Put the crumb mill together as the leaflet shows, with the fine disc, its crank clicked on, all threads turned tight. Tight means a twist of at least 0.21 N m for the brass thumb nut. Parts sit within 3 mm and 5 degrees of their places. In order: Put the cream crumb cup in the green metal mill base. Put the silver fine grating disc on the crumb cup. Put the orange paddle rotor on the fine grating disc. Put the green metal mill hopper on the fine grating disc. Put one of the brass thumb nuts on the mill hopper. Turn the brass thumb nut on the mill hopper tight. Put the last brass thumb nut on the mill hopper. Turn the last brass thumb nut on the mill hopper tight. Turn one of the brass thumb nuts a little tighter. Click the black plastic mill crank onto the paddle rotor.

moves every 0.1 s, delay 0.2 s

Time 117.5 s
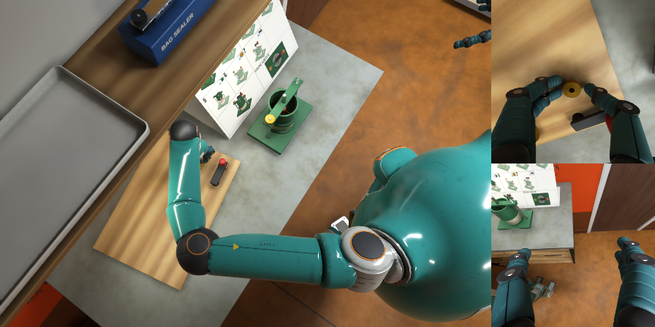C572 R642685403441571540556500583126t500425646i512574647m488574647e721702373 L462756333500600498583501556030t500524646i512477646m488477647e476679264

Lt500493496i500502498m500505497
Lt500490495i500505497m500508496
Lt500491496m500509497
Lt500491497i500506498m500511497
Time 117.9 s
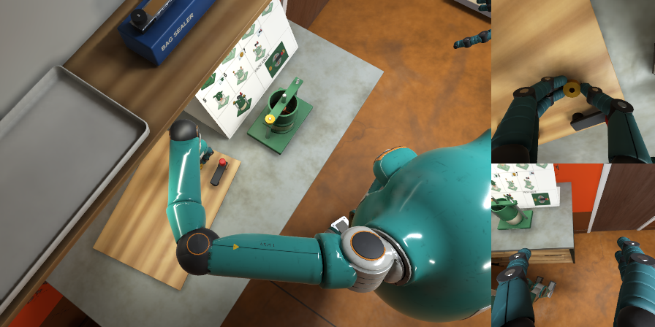C572 R642685403441571540556500583126t500425646i512574647m488574647e722702373 L462756333500600498583501556019t500518645i512483646m488480647e476679263

Li500506499
Lt500494499i500503500m500508498
Lt500494498
L500495500
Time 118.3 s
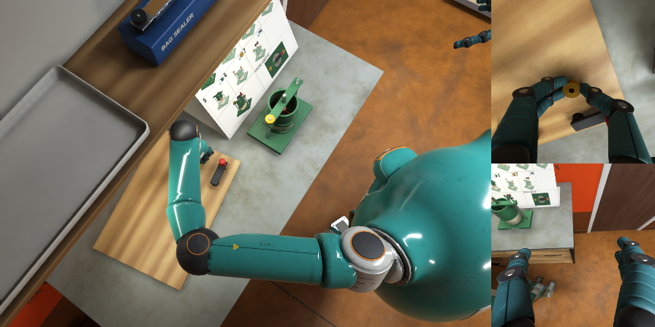C572 R642685403441571540556500583126t500425646i512574647m488574647e721702373 L462756333500600498583501556018t500518645i512484645m488481646e476679263

L501489500
L500485500
L500485500
L500487500
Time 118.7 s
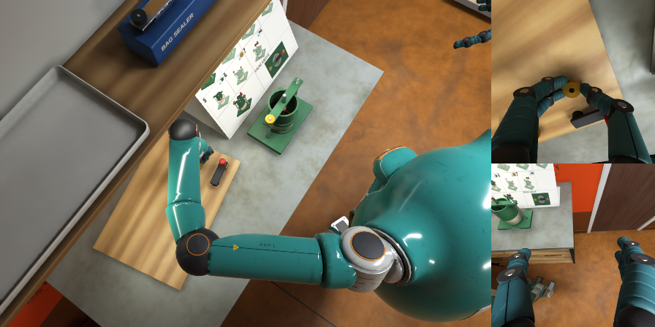C572 R642685403441571540556500583126t500425646i512574647m488574647e721702373 L462754333500600498583501556018t500518645i512484646m488481647e477678263

L500491500
L500495500
hold
hold
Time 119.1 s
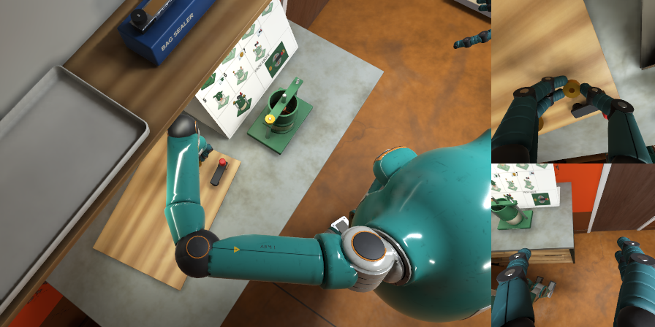C572 R642685403441571540556500583126t500425646i512574647m488574647e721702373 L462749333500600498583501556018t500518645i512484646m488481647e477676262

hold
hold
L504494503500497500500
L509488506501492500500e501491503
L517482512503485501500
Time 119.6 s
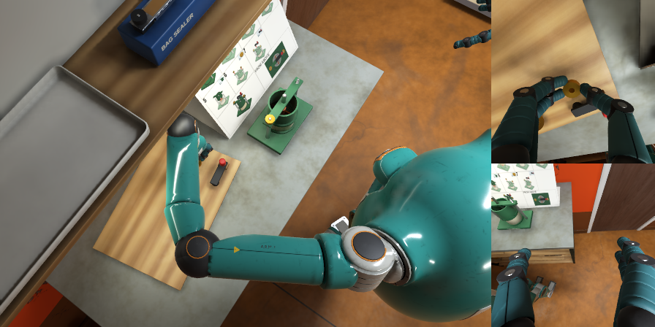C572 R642685403441571540556500583126t500425646i512574647m488574647e722702373 L462748333500600498583501556018t500518645i512484646m488481647e477676262

L524479516505478503500
L529477519508471503500
L531474521512466503500
L531475520514464503500
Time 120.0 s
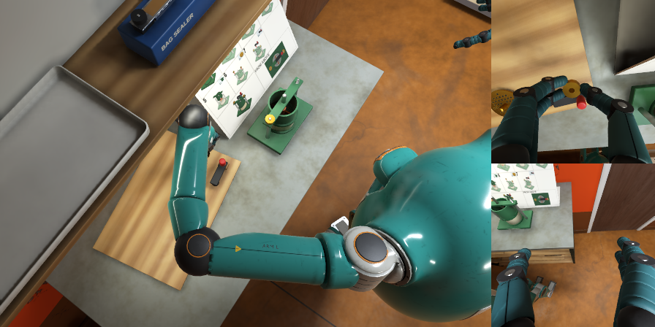C572 R642685403441571540556500583126t500425646i512574647m488574647e722702372 L471740339497600503565500576018t500518645i512484646m488481647e477672263

L530477519515463501500
L528480518516464499500
L528480519516464497500
L528480519515464495500t500492497m500509497
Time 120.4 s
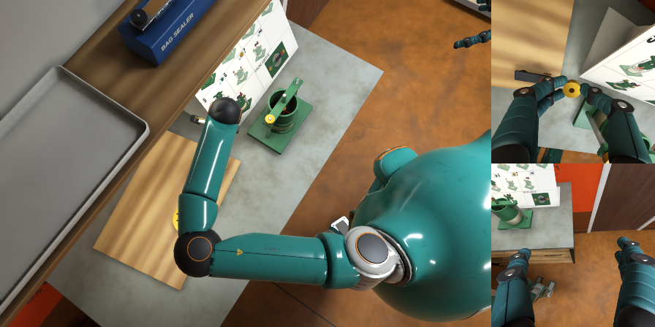C572 R642685403441571540556500583126t500425646i512574647m488574647e722702372 L483730348488597520518482597018t500518645i512484646m488481647e478668263

L528481518514464493500t500491497i500505498e502494516
L528481519512464490500t500490496m500510496e503493521
L527482519509464488500
L528482520507464486500
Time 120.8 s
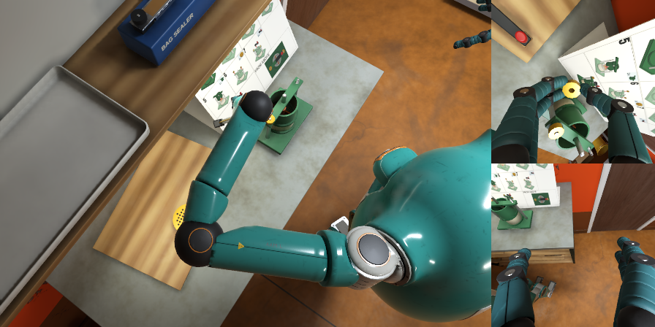C572 R642685403442571540556500583126t500425646i512574647m488574647e722702373 L495722356480593532466463586018t500518645i512484646m488481647e478666267

L528483520504464485500t500491497
L528483520501464485500
L529484521499463485500
L529486522496464485500
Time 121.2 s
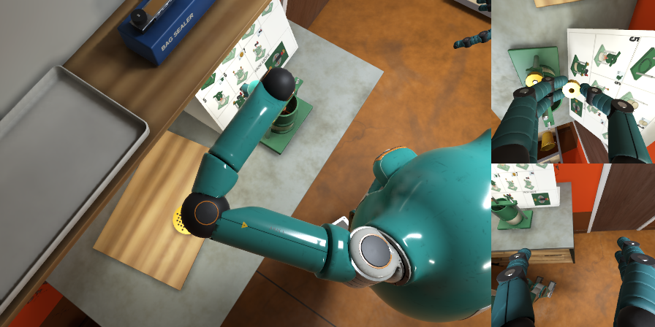C572 R642684403442571540556500583126t500425646i512574647m488574647e721702373 L507714365482594530420468552018t500517645i512484646m488481646e481665280

L529486522494465486500e523490542
L529487522492466488500
L530489522492467489500
L530495522492469491500
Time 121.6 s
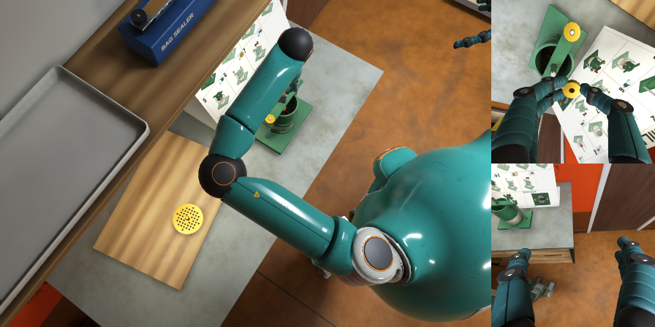C572 R642684403442571540556500583126t500425646i512574647m488574647e722702373 L520707374490598516401489504018t500518645i512484646m488481646e488662298

L528499521493473493500
L524506518494477495500
L519512514496481497500
L512519509498484499500t500494498i500502500m500508498
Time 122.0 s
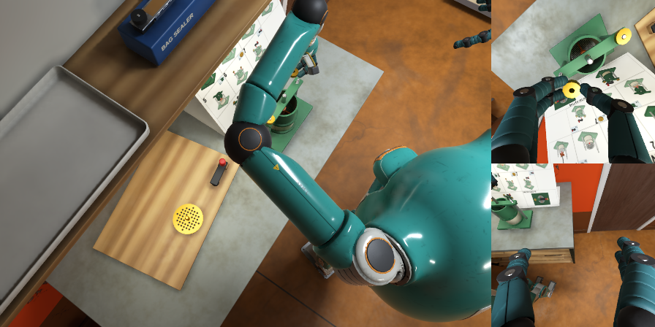C572 R642685403442571540556500583126t500425646i512574647m488574647e722702373 L532706383498600501408499461018t500518645i512484646m488481646e501660314

L506521505499487500500
L502518502500493500500
L501513500i500503499
L500507500
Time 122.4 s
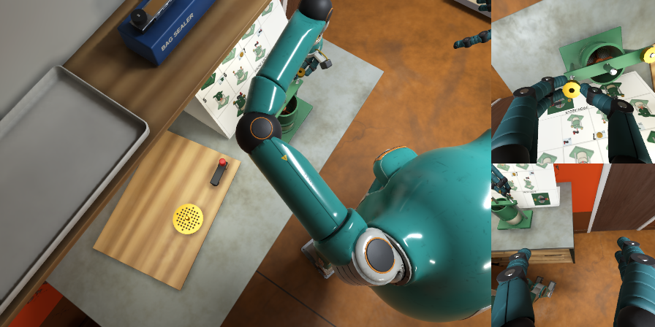C572 R642685403441571540556500583126t500425646i512574647m488574647e722702373 L537714387500600498419498442018t500518645i512484646m488481646e506663320

L500503500
hold
hold
hold
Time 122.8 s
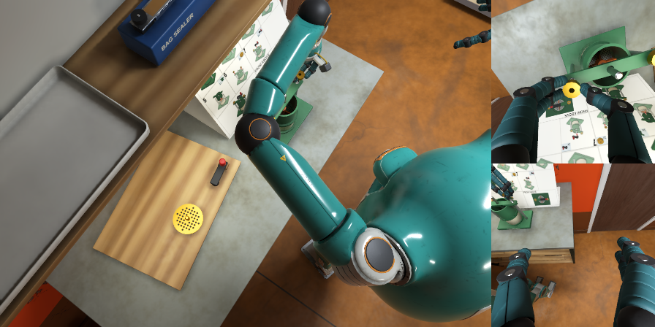C572 R642684403441571540556500583126t500425646i512574647m488574647e722702373 L537716387500600498419499442018t500518645i512484646m488481646e505665320

L499500500501500500500
L499501501502500499500
L499503501
L499506500
L500508500
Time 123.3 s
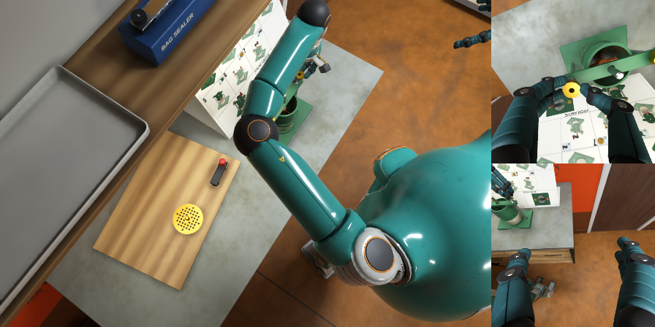C572 R642685403441571540556500583126t500425646i512574647m488574647e722702373 L537717387501600500419500442018t500518645i512484646m488481646e505665320

L500508500
L500508500
L500509500
L500508500
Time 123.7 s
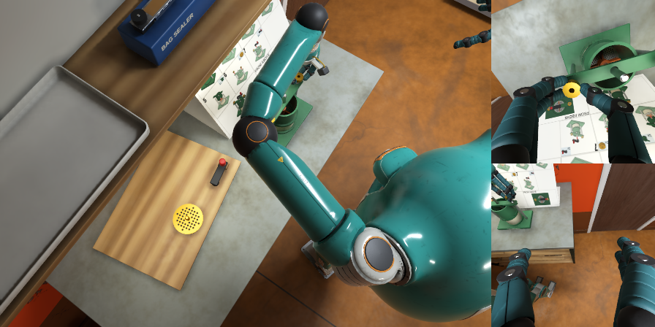C572 R642685403441571540556500583126t500425646i512574647m488574647e722702373 L537720387501600500419501442018t500518645i512484646m488481646e504667320

L499505500
L499502501
Lt500492497i500503499
Lt500491497i500504499m500509497
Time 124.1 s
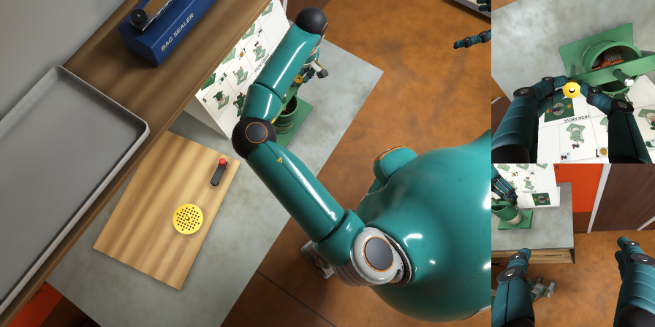C572 R642684403441571540556500583126t500425646i512574647m488574647e722702373 L537723387501600500419501442018t500518645i512484646m488481646e504668320

Lt500490496i500505498m500510496
Lm500510497
hold
Li500504499
hold
L499501501500504501500
L499501501500524501500
L498501501500547500500
L498501502500559500500
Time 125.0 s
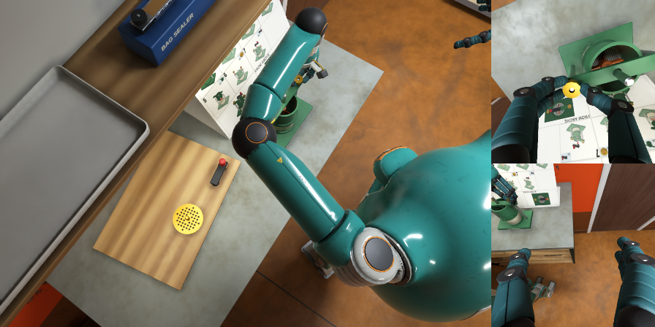C572 R642685403441571540556500583126t500425646i512574647m488574647e722702373 L537723387501600500417500444018t500518645i512484646m488481646e504668320

L498501502501561500500
L499501502501560500500
L499501502501560500500
L500501502500561500500
